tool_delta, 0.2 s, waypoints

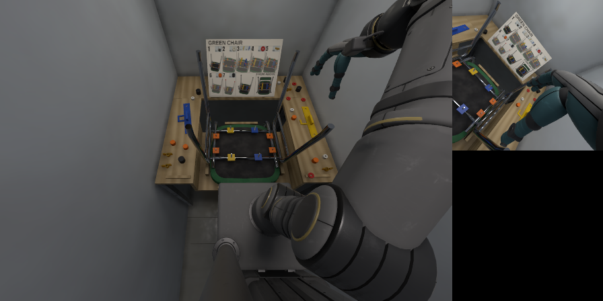R 248 256 333, 1 100 -8, -8 8 99, 81, tips 13 -10 103, 20 89 104, 5 90 105. Base. Head 0 62. Camera 842, 0 88 47, 100 0 0

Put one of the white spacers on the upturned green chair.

R450500550500500501500t500505501i500492501m500495500 B500500500 E499500
